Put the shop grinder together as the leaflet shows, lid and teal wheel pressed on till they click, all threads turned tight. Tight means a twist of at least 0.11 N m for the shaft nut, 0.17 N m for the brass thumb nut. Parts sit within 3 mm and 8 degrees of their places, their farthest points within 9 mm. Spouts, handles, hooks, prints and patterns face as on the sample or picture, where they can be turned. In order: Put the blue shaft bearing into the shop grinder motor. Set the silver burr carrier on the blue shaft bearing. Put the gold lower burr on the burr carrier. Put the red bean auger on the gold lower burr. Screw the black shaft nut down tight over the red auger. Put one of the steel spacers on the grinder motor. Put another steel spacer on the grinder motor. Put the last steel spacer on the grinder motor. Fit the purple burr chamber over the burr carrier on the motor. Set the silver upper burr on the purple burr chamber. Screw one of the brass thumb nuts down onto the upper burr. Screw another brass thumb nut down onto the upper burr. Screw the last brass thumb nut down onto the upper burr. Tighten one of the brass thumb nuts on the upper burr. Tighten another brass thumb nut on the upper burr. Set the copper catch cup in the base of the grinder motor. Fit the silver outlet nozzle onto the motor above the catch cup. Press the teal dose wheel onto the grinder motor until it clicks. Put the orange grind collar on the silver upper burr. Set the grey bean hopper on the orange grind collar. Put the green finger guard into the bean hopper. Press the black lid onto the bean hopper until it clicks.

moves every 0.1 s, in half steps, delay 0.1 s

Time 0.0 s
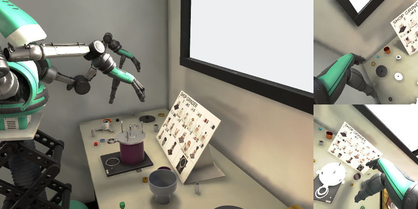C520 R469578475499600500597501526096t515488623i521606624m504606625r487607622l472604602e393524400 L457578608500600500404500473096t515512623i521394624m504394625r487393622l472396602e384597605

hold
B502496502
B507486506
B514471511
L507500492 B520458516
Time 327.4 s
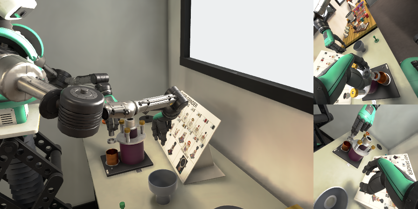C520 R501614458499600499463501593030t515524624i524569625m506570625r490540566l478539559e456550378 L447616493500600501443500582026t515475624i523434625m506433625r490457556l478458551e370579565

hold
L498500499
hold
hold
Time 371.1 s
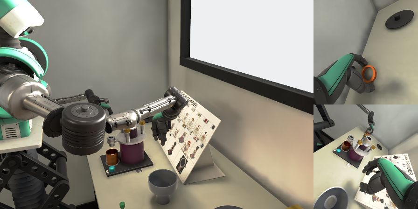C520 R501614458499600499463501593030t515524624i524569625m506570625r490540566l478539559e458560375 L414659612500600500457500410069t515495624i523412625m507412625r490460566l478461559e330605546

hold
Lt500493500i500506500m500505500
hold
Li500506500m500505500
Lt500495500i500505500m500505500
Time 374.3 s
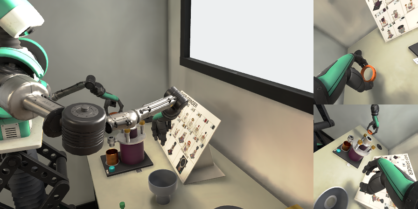C520 R501614458499600499463501593030t515524624i524569625m506570625r490540566l478539559e458560375 L439627562500600501413501451052t515487624i524420625m507420625r490457556l478458551e336604552

L543450407497534500500
L544450406497532500500
L545450407500532500500
L545450407500532500500
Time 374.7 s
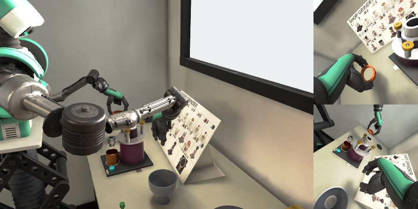C520 R501614458499600499463501593030t515524624i524569625m506570625r490540566l478539559e458560375 L448617543500600500404500473052t515487624i524420625m507420625r490457556l478458551e350605554

L544450409498534499500
L544450406498534499500
L543454407498534499500
L543462407500532500500
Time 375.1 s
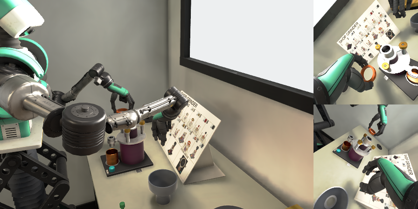C520 R501614458499600499463501593030t515524624i524569625m506570625r490540566l478539559e458560375 L457607524500600501400500496052t515487624i524420625m507420625r490457556l478458551e368605551

L540476416500530500500
L536492428498526499500
L526504446498520499500
L516510466498512499500
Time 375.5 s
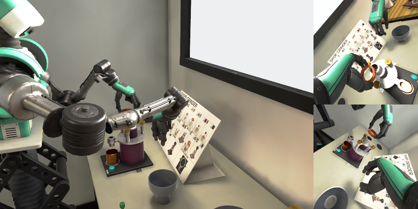C520 R501614457499600499463501593030t515524624i524569625m506570625r490540566l478539559e458560375 L465602507500600501402500517052t515487624i524420625m507420625r490457556l478458551e383603546

L507510482498506499500
L502506491
hold
L500500500
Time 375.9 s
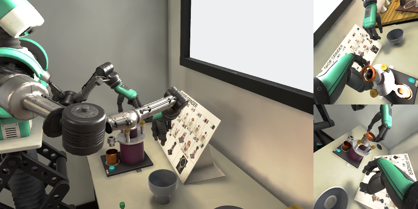C520 R501614458499600499463501593030t515524624i524569625m506570625r490540566l478539559e458560375 L468603501501600500403500523052t515487624i524420625m507420625r490457556l478458551e385603544

hold
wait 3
L502504501
L500508503
L499512502
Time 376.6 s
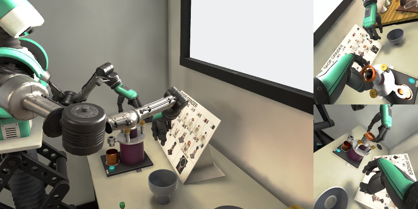C520 R501614458499600499463501593030t515524624i524569625m506570625r490540566l478539559e458560375 L468604501501600500403501523052t515487624i524420625m507420625r490457556l478458551e385604544

L500512500
L500512500
L500510500
L500510500
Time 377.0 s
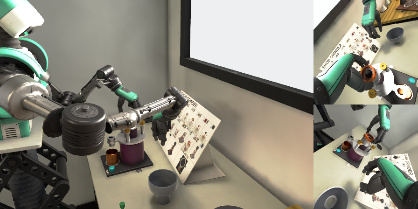C520 R501614458499600499463501593030t515524624i524569625m506570625r490540566l478539559e458560375 L468607502501600500403501523052t515487624i524420625m507420625r490457556l478458551e384604544

L500512500
L498512499
L498512499
L500512500
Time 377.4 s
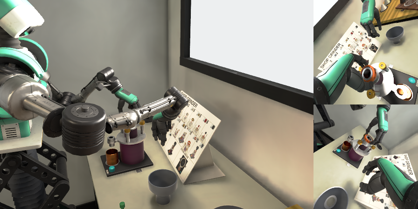C520 R501614458499600499463501593030t515524624i524569625m506570625r490540566l478539559e458560375 L468609502501600500403501523052t515487624i524420625m507420625r490457556l478458551e382605544

L500512500
L500510500
L499510502
L499512502
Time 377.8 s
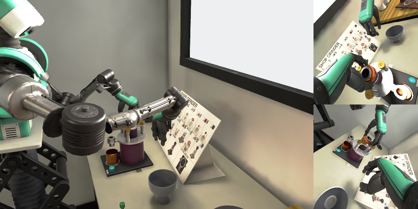C520 R501614458499600499463501593030t515524624i524569625m506570625r490540566l478539559e458560375 L468611502501600500403501523052t515487624i524420625m507420625r490457556l478458551e381605544

L500512500
L500512500
L500512500
L498510499
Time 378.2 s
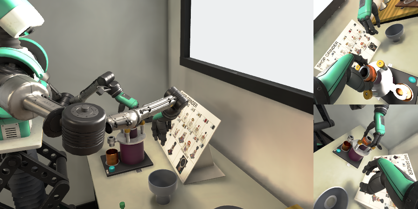C520 R501614458499600499463501593030t515524624i524569625m506570625r490540566l478539559e458560375 L468614502501600500403501523052t515487624i524420625m507420625r490457556l478458551e380606544

L498506499
hold
L500500500
hold
hold
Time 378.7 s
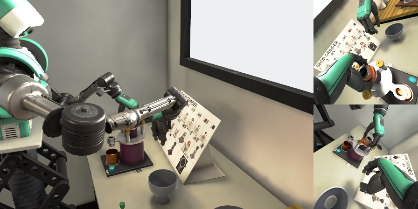C520 R501614458499600499463501593030t515524624i524569625m506570625r490540566l478539559e458560375 L468615502501600500403501523052t515487624i524420625m507420625r490457556l478458551e379606544

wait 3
R500498500t500499500i500501500 Lt500488499i499506500m500505500
R500488497t500493500i500507500m500506500 Lt500494500i500503500m500502500
R501480490500498500500t500488500i500512500m500512500 L500500500499498502500t500501500i500500499m500500499
R501486480500494500500t500484500i500516500m500516500 Li500499500m500499500
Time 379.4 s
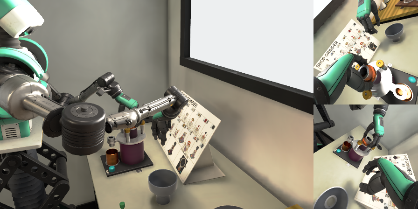C520 R501612457499600499463501593037t515521624i524573625m506573625r490540566l478539559e458559375 L468615502501600500403501523052t515487624i524420625m507420626r490457556l478458551e379606544

R502504467500490500500t500482500i500518500m500517500 L500500500500500500500t500502500i500498500m500498500
R502530449500484500500t500481500i500518500m500518500 L500498500t500502500i500498500m500498500
R504548434500480500500t500482499i500517500m500518500 L500494500t500503500i500497500m500497500
R504556427500478500500t500486499m500515500 L500478500t500502500i500498500r500501501l500501501
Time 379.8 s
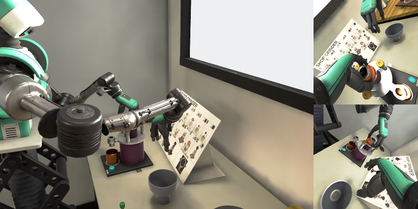C520 R501615449500600499455500589081t515499625i524595626m506595626r490540566l478539559e456559373 L468615502500600500403500523057t515490624i524418625m507418625r490457556l478458551e379606544

R503554432500478500500i500507499 L499460502r500501502l501502504
R504550443499482502500 L499448510r500502506l500501503
R502544457499486502500 L498448524500504500500r500501504l501502505
R502532473500492500500 L495464546500510500500r500503504l500500503
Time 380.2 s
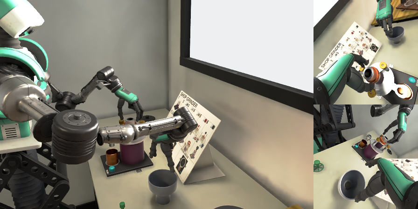C520 R502626436499600499443500582096t515488623i524605625m507606626r490540566l478539559e454562371 L468607503500600500403500523060t515491624i524416625m507416625r490459560l478459554e382605544

R499522483500494500500 L493486570502516501500r500501505l500500503
R499510492 L489506593500522500500t500499500l500500502
R500504497 L487518607500524500500r500499503
L487522613500526500500
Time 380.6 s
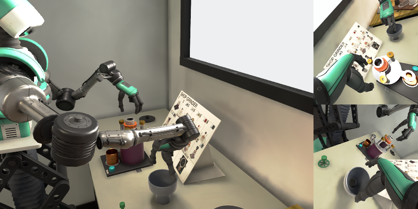C520 R502630433499600500440500580096t515488623i524605624m507607626r490540566l478539559e454563371 L466604518500600500406500535060t515491624i524416625m507416625r490460565l478460558e379602552

L489524614500526500500r500500501l501500501
L489524611500526500500e466482534
L488524606500524500500
L490522592500520500500l500501501
